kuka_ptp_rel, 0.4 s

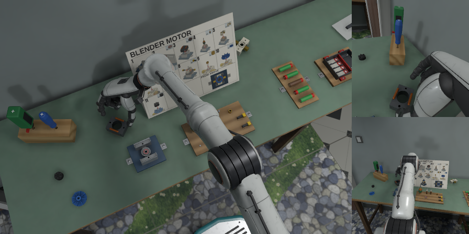R joints 1 60 56 -112 -67 141, 799 170 885, -26 33 -91, 78 62 0, 59, tips 22 12 177, 21 122 178, 9 62 105, -14 57 94, -30 55 84. Torso joints 527. Base. Camera 299 199 1928, 34 -20 -92, -49 -87 0

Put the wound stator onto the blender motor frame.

PTP_REL {A1 -0.47, A2 2.06, A3 1.47, A4 0.93, A5 3.09, A6 -3.99}
GRIP(58.8)
